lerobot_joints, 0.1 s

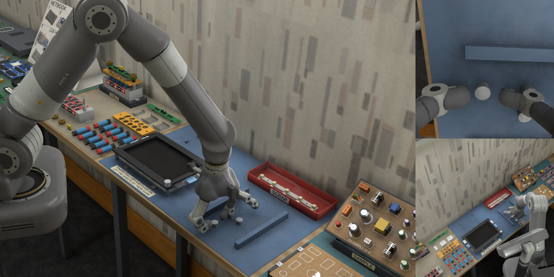R joints 13 30 7 117 -13 37 -41, 542 -48 13, 4 2 -100, 88 47 4, 32, tips 0 -29 158, 30 120 161, 0 26 160, -30 123 159. Torso joints 695. Base. Camera 222 -1080 899, 23 83 -50, 97 -25 3
{"j1.pos": 12.7, "j2.pos": 29.8, "j3.pos": 7.2, "j4.pos": 117.0, "j5.pos": -13.4, "j6.pos": 36.5, "j7.pos": -40.5, "grip.pos": 21, "thumb_x.pos": 0.0, "thumb_y.pos": -28.9, "thumb_z.pos": 157.6, "index_x.pos": 30.3, "index_y.pos": 119.8, "index_z.pos": 161.5, "middle_x.pos": 0.0, "middle_y.pos": 26.3, "middle_z.pos": 159.7, "ring_x.pos": -30.3, "ring_y.pos": 122.6, "ring_z.pos": 158.6, "t1.pos": 695.4, "forward.pos": 0.0, "left.pos": 0.0, "turn_left.pos": 0.0}

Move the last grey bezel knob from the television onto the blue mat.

{"j1.pos": 12.7, "j2.pos": 29.5, "j3.pos": 7.2, "j4.pos": 117.0, "j5.pos": -13.5, "j6.pos": 36.8, "j7.pos": -40.6, "grip.pos": 21, "thumb_x.pos": 0.0, "thumb_y.pos": -28.9, "thumb_z.pos": 157.8, "index_x.pos": 30.3, "index_y.pos": 124.8, "index_z.pos": 157.5, "middle_x.pos": 0.0, "middle_y.pos": 26.5, "middle_z.pos": 159.6, "ring_x.pos": -30.3, "ring_y.pos": 124.5, "ring_z.pos": 157.6, "t1.pos": 695.4, "forward.pos": -0.2, "left.pos": 0.0, "turn_left.pos": 0.0}
